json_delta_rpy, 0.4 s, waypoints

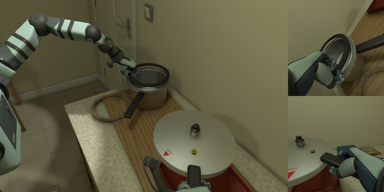R 537 -420 241, 40 60 -70, 85 -53 4, 6, tips 13 29 104, 18 55 105, 4 40 102, -10 47 103. L 623 190 161, 1 -1 -100, -98 21 -1, 5, tips 16 -26 90, 15 -49 92, 6 -38 52, -8 -36 47. Base. Camera 324 -600 712, 33 71 -62, 90 -43 0

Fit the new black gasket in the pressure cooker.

{"right": {"position": {"x": -0.8, "y": -0.1, "z": 2.0}, "rotation": {"roll": 0.8, "pitch": -0.7, "yaw": 0.0}, "grip": 0.00, "thumb": {"thumb_x": 2.4, "thumb_y": 15.5, "thumb_z": -5.2}, "index": {"index_x": -0.3, "index_y": -13.9, "index_z": -4.3}, "middle": {"middle_x": 0.0, "middle_y": -1.3, "middle_z": -0.6}, "ring": {"ring_x": 0.0, "ring_y": 0.1, "ring_z": 0.0}}, "left": {"position": {"x": -1.4, "y": -2.1, "z": -8.0}, "rotation": {"roll": -0.2, "pitch": 0.5, "yaw": 0.0}, "grip": 0.00, "thumb": {"thumb_x": 0.0, "thumb_y": -16.0, "thumb_z": -8.0}, "index": {"index_x": 4.9, "index_y": 17.9, "index_z": -14.7}, "middle": {"middle_x": 0.0, "middle_y": 0.0, "middle_z": -0.1}, "ring": {"ring_x": 0.1, "ring_y": 0.8, "ring_z": 0.6}}, "base": {"forward": 0.0, "left": -0.1, "turn_left": 0.0}}
